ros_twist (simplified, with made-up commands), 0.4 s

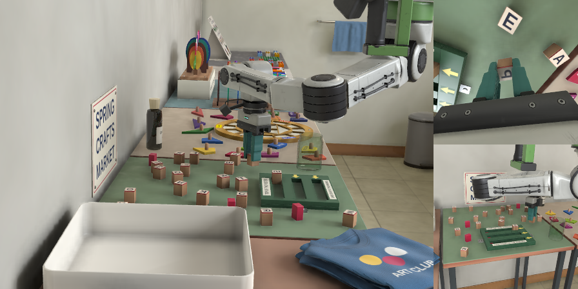R 707 -13 49, 0 0 -100, 56 -83 0, 24. Base. Camera 770 1767 508, 2 -97 -24, -100 -3 3

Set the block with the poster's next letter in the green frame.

twist: {linear: {x: -0.088, y: 0.222, z: 0.066}, angular: {x: 0.00, y: -0.02, z: 1.41}}
gripper: {position: 0.000}
cmd_vel: {linear: {x: 0.000, y: 0.000}, angular: {z: 0.000}}
